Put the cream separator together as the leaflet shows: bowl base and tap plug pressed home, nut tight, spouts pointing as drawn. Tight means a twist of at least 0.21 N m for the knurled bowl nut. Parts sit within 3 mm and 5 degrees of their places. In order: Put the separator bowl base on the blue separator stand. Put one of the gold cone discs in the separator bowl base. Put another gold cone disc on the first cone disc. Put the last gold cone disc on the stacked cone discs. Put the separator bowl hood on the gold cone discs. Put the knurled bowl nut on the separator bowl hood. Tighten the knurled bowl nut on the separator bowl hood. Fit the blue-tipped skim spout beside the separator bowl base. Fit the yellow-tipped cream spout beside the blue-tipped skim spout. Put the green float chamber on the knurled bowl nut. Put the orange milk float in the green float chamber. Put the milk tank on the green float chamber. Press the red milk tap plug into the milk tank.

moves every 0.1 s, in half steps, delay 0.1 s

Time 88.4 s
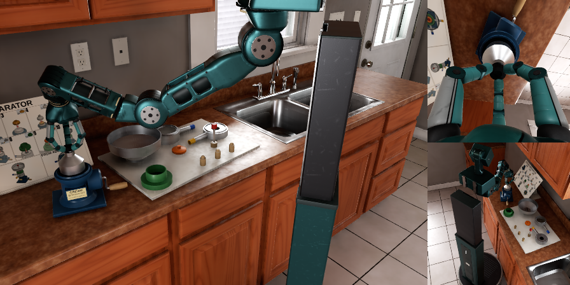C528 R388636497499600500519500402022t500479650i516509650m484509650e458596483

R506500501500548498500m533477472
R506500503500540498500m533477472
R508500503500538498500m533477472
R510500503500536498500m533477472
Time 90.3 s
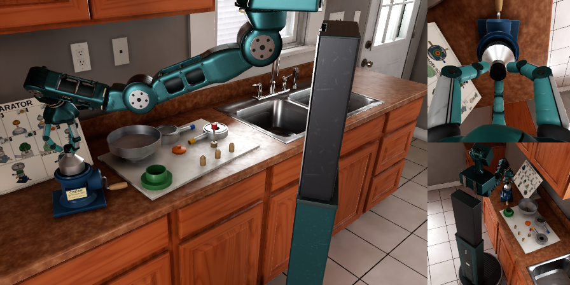C528 R388636497501600500496500400053t500463652i530517652m471517652e455590482

R518500498500460500500t500481501i517510501m482510501
R519502494500432500500t500481501i516509501m483510501
R521502493500406502500t500484500i514508500m485509500
R527502493500392502500t500491500
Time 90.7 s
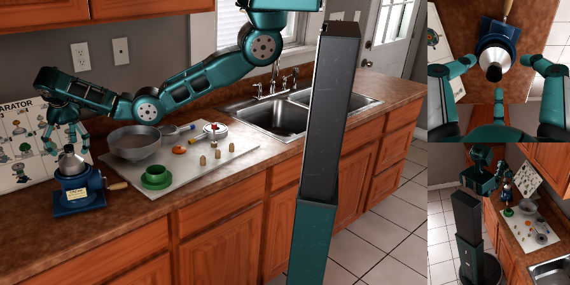C528 R391636496501600500532500405094t500443653i547527653m453527653e463603483

R532500494500394500500
R532500494500418500500
R530502494500446500500
R534504496500474500500
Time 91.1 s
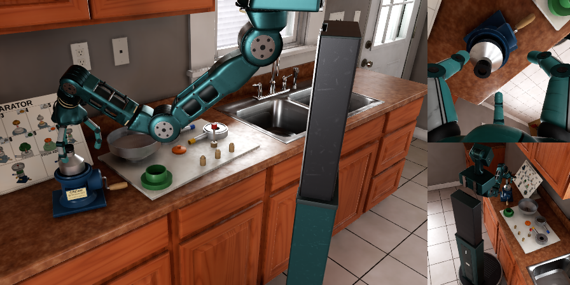C528 R396636494500600501583500444109t500437653i554531652m445532652e471613485

R540502499498490500500
R546500496
R551502488t500503500
R540502467t500505500
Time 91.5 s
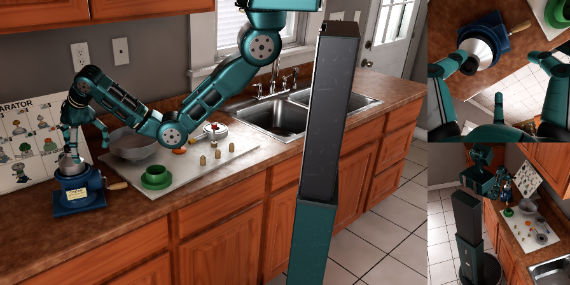C528 R403637494499600500587501450113t500432652i554531652m445532652e476618486

R522500447t500507500
R489500443t500506500
R460502455t500503500
R450504490t500499500
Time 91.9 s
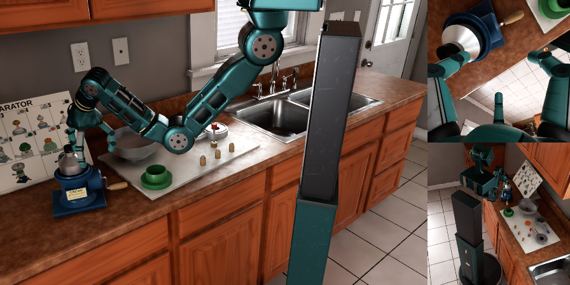C528 R405637486500600500587500450107t500440652i554531652m445532652e475617481

R458502521
R481500543t500497500
R500498550
R520500548
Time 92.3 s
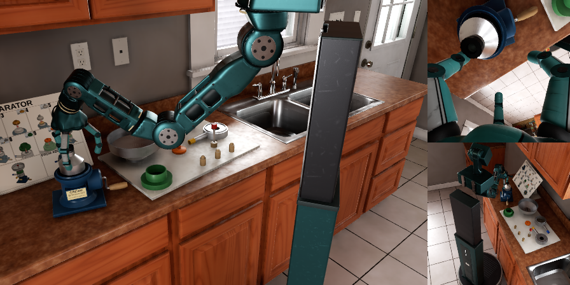C528 R397637487500600500587500451109t500437652i554531652m445532652e471614484

R536500544
R549502524
R555502501t500508501
R545502470t500509501
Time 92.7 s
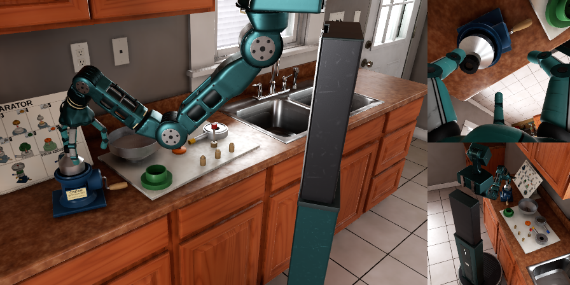C528 R402637494500600500587500451114t500430652i554531652m445532652e476618487

R525500444t500509501
R492500438t500505500
R465500444t500503500
R452500474502498500500t500497500
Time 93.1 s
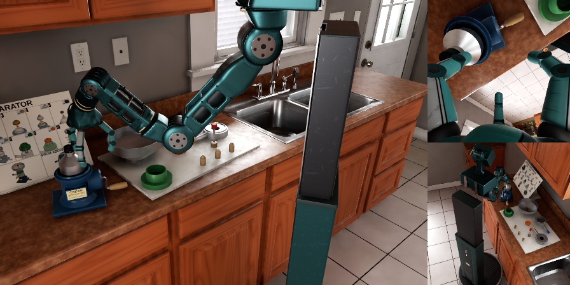C528 R404637486500600500587500450104t500444653i554531652m445532652e475617481

R457502513t500494500
R477502545t500495500
R499500559
R519500554
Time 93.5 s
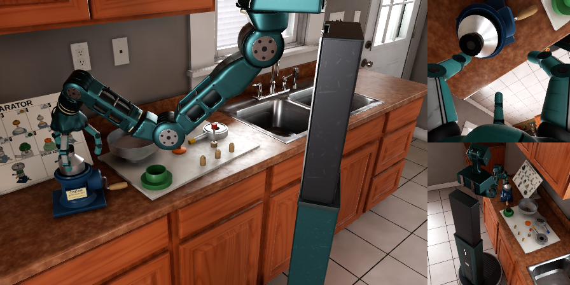C528 R397637487501600501587500451108t500438653i554531652m445532652e471613485

R534502550
R548502532
R556502511t500510501
R546502478t500513501
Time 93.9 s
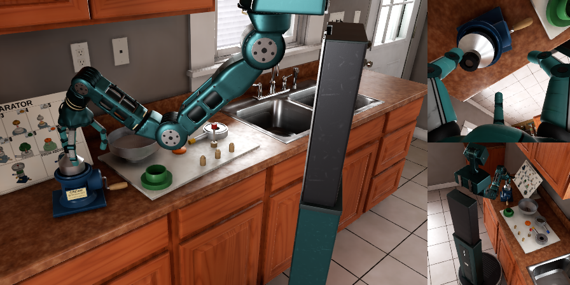C528 R404637494500600500587500450115t500429651i554531652m445532652e475617488

R526502448t500513501
R493500440t500508500
R467500444
R455500465t500497500
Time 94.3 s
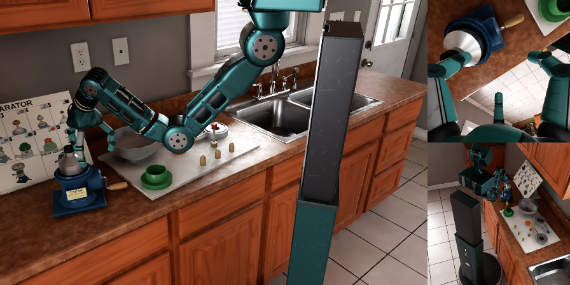C528 R404637488500600499586499449099t500452652i554531652m445532652e475617482

R457502491t500488501
R473502524t500484501
R491500545t500484500
R504500548t500487499
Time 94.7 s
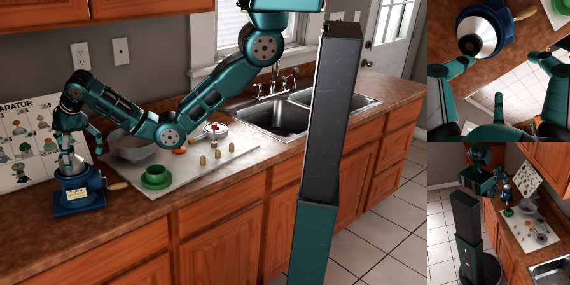C528 R397637487500600501587500451107t500440653i554531652m445532652e472614484

Rt500490499
R504500536
R504502530t500500501
Rt500503500
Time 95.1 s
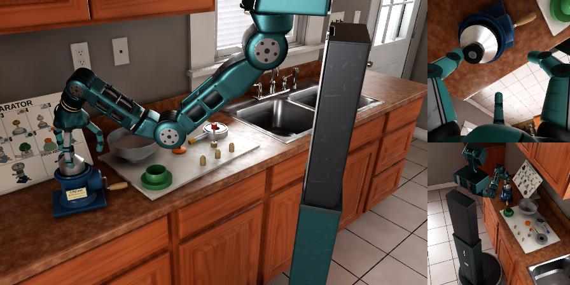C528 R398637492500600500587500451114t500430652i554531652m445532652e471613488

R507502507t500505500
R519500506t500506500
R535498506
R549498492
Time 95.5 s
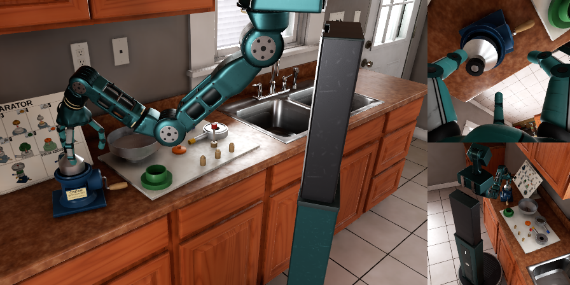C528 R399638496500600500587499450110t500435652i554531652m445532652e474616487

R551496470
R538496447
R513498442
R480500452
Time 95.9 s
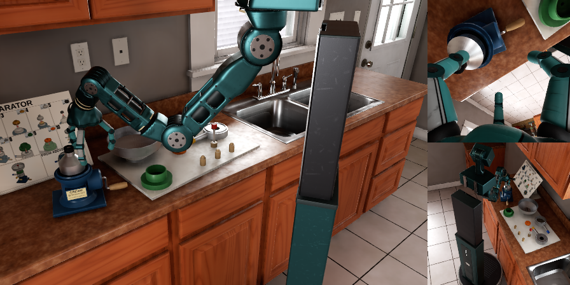C528 R407637488500600500586500450109t500438652i554531652m445532652e477619483

R455502477
R451502510
R464502537
R486500550
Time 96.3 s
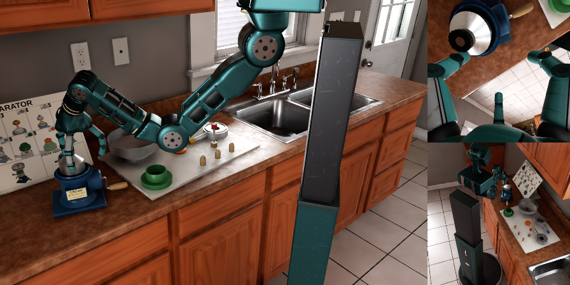C528 R398637486501600501587500451109t500437652i554531652m445532652e472614483

R507500554
R524500551
R539502540
R551502518t500505500
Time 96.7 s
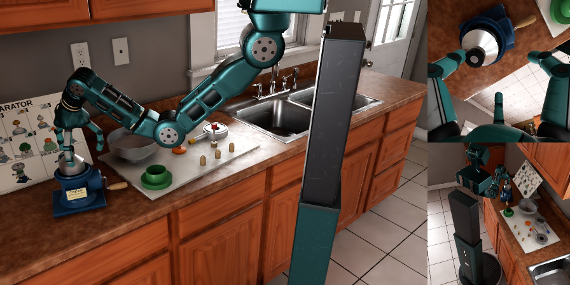C528 R400637493500600500587500451113t500431652i554531652m445532652e473615488

R552500494t500507501
R538500463t500508501
R513500446t500505501
R483500446t500501500
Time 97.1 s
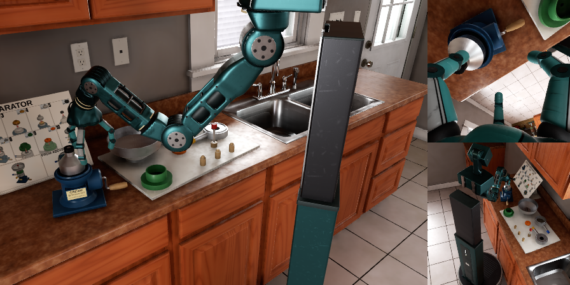C528 R406637492500600500587500450108t500438653i554531652m445532652e477619484

R462500452
R451500480t500492499
R458502515t500488499
R478502547t500489499
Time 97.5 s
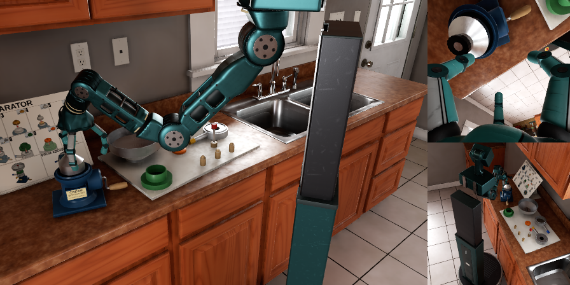C528 R399637485500600501587500450106t500441652i554531652m445532652e472614482

R501500560t500492500
R523500558
R538502550
R548504528t500505501
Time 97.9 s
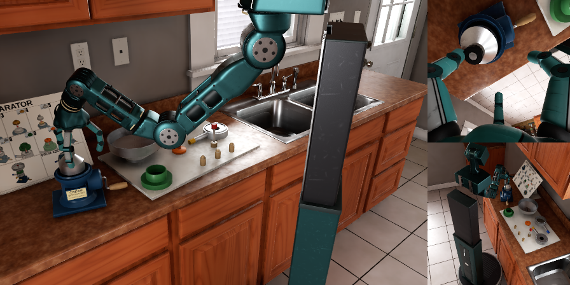C528 R399637491500600501587501451116t500427651i554531652m445532652e473615488

R547502502t500510501
R535502472t500511501
R512502450t500510501
R483502446t500508501
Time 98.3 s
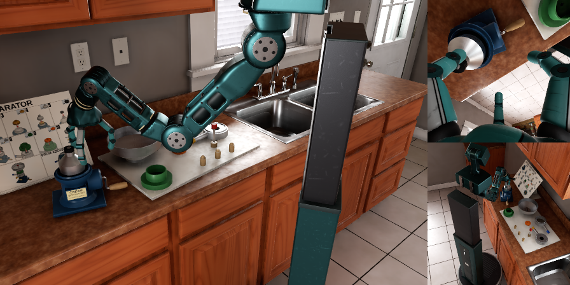C528 R406638492500600500586500450111t500434652i554531652m445532652e477619486

R461500448
R450500458
R452504470t500496500
R464508488t500493500
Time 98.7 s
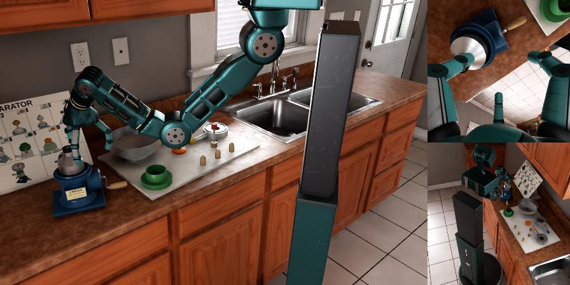C528 R401636492500600501584501446103t500447653i554531652m445532652e473614483

R472510505498486500500t500490500
R464512515496480499500t500486500
R452510522496474499500t500482499
R444508523496468499500t500483499
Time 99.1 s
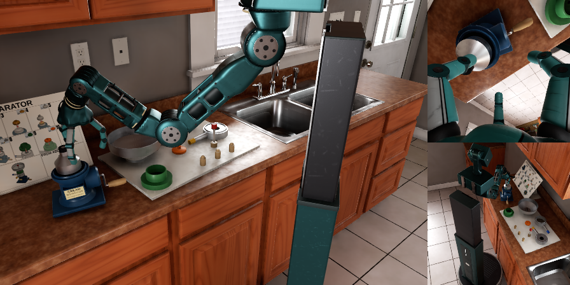C528 R397637494500600502587501450106t500441653i554531652m445532652e470612486

R455504526498470498500t500495499
R472500522498474500500t500502500
R492494515498482502500t500505500
R503494506500490504500t500504501
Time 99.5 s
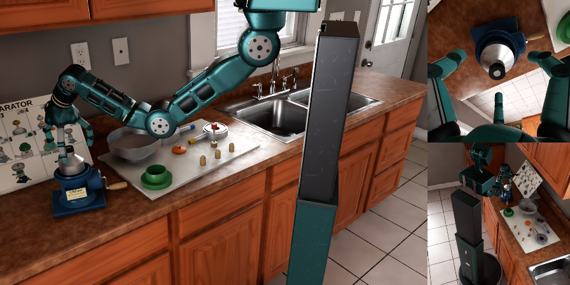C528 R387638499501600500595499469111t500434652i554531652m445532652e466608490

R506496497
hold
R501502496t500501500
Rt500503500i496498500m504498500
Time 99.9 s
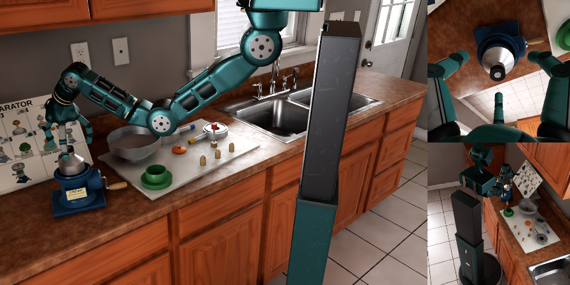C528 R388637498500600500595501470110t500436653i554531652m445532652e467608490

R504502503t500509500i491495500m509495500
Rt500511500i489494500m511494500
R504500500t500510500i489494500m511494500
R503500494500498500500t500506500i489494500m511494500
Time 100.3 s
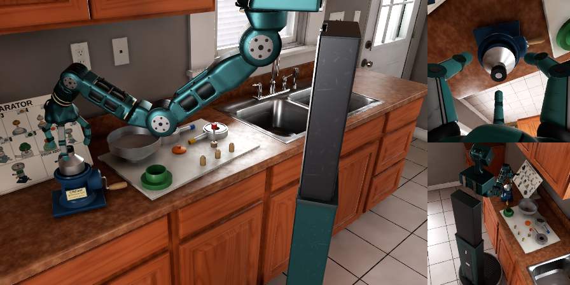C528 R387637499500600500595500470091t500445653i546526652m454527652e467608490

Rt500504500i489494500m510494500
Rt500505500i490494500m510494500
Rt500510500i490494500m510494500
R504500503t500512500i490494500m510494500
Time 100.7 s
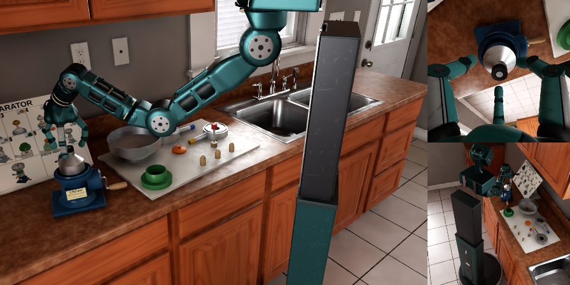C528 R387637497500600500596500471069t500452653i534520652m465520652e467608490

Rt500512500i490494500m510494500
Rt500512500i490494500m510494500
Rt500512500i490494500m510494500
Rt500512500i491495500m510494500
